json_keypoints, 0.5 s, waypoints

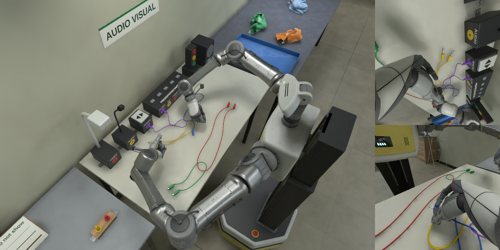R 481 -31 57, -44 -27 -86, -51 86 0, 0, tips 18 41 123, 21 61 124, 7 49 67, -11 47 60. L 564 273 156, 30 -95 -8, 3 -7 100, 11, tips 17 -31 122, 18 -71 123, 7 -47 80, -11 -44 71. Base. Camera 49 790 1206, 34 -51 -79, -83 -56 0
{"right": {"points": [534.1, 1.2, 159.8, 486.3, -39.4, 57.1, 476.1, -22.2, 57.0], "thumb": [18.0, 40.8, 122.9], "index": [21.4, 60.5, 123.7], "middle": [6.9, 48.8, 67.3], "ring": [-11.2, 47.1, 60.0]}, "left": {"points": [528.0, 386.8, 164.8, 564.3, 271.5, 171.2, 563.4, 273.8, 139.9], "thumb": [16.5, -31.2, 122.0], "index": [17.8, -70.5, 123.4], "middle": [6.7, -46.9, 79.9], "ring": [-10.8, -43.8, 71.1]}, "base": [0.0, 0.0, 0.000]}

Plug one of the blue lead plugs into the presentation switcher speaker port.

{"right": {"points": [531.6, -9.5, 171.8, 512.0, -54.5, 61.9, 496.5, -41.8, 61.3], "thumb": [20.0, 57.9, 114.9], "index": [22.4, 44.6, 114.7], "middle": [6.9, 48.2, 67.5], "ring": [-11.0, 46.5, 59.8]}, "left": {"points": [528.0, 386.7, 165.0, 564.3, 271.4, 171.4, 563.4, 273.7, 139.8], "thumb": [16.6, -31.1, 122.0], "index": [17.8, -69.5, 123.2], "middle": [6.6, -47.1, 80.3], "ring": [-10.8, -43.9, 70.7]}, "base": [-0.2, -0.3, 0.000]}
